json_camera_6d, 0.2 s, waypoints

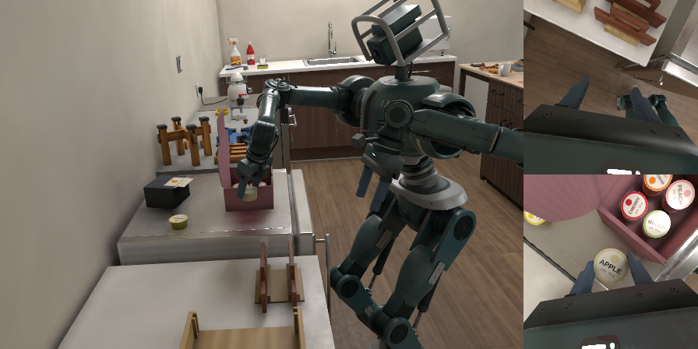R -42 47 1376, -22 78 59, 63 -34 69, 56. L 251 57 1073, -26 92 28, -17 -33 93, 75. Base. Camera 671, -7 -93 -35
{"right": {"position": [-0.042, 0.047, 1.376], "rotation": [-0.741, -0.526, 0.417, 0.633, -0.341, 0.695], "gripper": 0.056}, "left": {"position": [0.251, 0.057, 1.073], "rotation": [-0.949, -0.195, -0.249, -0.175, -0.333, 0.927], "gripper": 0.075}, "base": [0.000, 0.000, 0.000]}

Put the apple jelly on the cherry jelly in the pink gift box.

{"right": {"position": [-0.050, -0.023, 1.425], "rotation": [-0.742, -0.505, 0.442, 0.634, -0.312, 0.708], "gripper": 0.055}, "left": {"position": [0.251, 0.057, 1.073], "rotation": [-0.949, -0.192, -0.250, -0.177, -0.332, 0.927], "gripper": 0.075}, "base": [0.000, 0.000, 0.001]}
